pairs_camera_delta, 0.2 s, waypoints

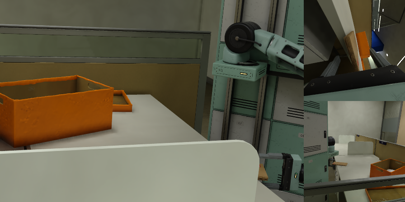R 359 229 1545, -100 -6 6, 4 -97 -25, 90. Camera 596, 7 -97 -25

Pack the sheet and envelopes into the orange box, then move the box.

position x=-8 y=+0 z=+1 rotation rx=+0.1 ry=-0.4 rz=+1.3
